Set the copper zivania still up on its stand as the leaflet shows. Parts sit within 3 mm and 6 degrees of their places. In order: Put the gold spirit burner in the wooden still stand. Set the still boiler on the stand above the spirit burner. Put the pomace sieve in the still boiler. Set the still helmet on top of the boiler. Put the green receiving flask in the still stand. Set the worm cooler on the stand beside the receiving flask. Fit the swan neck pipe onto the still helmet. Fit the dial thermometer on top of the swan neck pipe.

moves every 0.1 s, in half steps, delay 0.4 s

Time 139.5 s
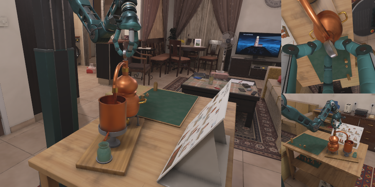C520 R485529448494600499467499595031t500476652i521512652m479512652e444514496

R500460498487500487500t500487500i513507500m487507500
R498470500480500480500t500492500
R494474503478500476500
R491472507476498474500
R481470516473498472500
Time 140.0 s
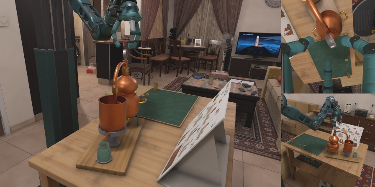C520 R485518448499600493467506594071t500455652i538522653m462522652e446511495

R472474525474500474500
R466488529472500474500
R468498529472500474500
R476494520476500478500
R485486511480498482500
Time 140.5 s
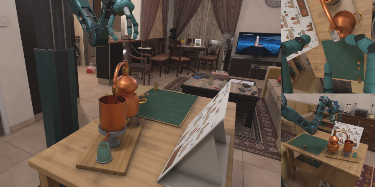C520 R483510451521594473470533590079t500452652i541524652m459524652e441519500

R490482505485498487500
R492484501489500491500
R496490498
hold
hold
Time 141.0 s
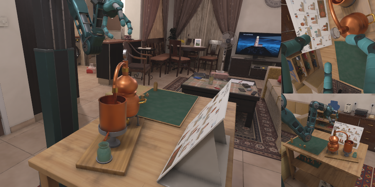C520 R477506457539579453479557579079t500452652i541524652m459524652e430531511

hold
hold
hold
hold
hold
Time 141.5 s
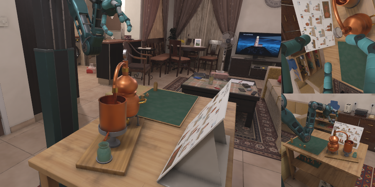C520 R477504458541576450481560577079t500452652i541524652m459524652e429532513

hold
hold
hold
hold
hold
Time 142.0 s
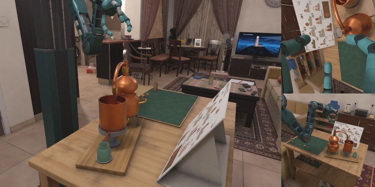C520 R477504458541576451481560577079t500452652i541524652m459524652e429532513

done
